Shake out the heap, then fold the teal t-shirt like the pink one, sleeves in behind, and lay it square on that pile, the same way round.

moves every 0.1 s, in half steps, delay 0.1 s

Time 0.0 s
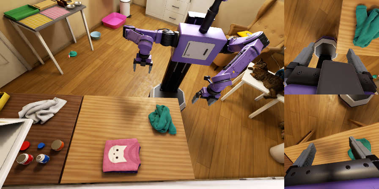C555 R517662410500600500600500491094e491635485 L611665351500600500400500509094e670590407

hold
E491500
E468500
E435500
E400500
E371500
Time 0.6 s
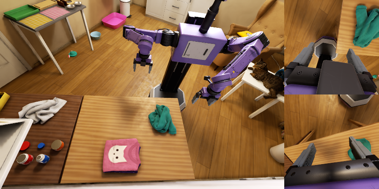C555 R517662410500600500600500491094e491635485 L611665351500600500400500509094e670590407

E353500
E349500
E359500
E384500
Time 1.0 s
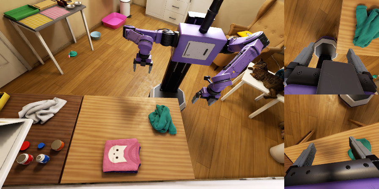C555 R517662410500600500600500491094e491635485 L611665351500600500400500509094e670590407

E419500
hold
hold
hold
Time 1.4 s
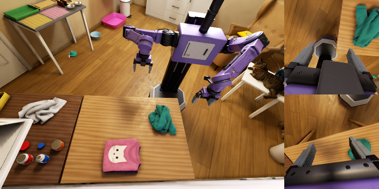C555 R517662410500600500600500491094e491635485 L611665351500600500400500509094e670590407

hold
hold
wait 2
B500500498
B500500493
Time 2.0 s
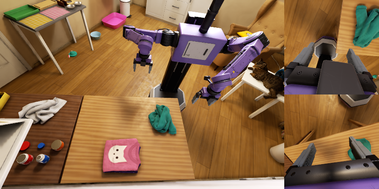C555 R517662410500600500600500491094e491635485 L611665351500600500400500509094e670590407

B500500484
B500500474
R498500502 B500500465
B500500457
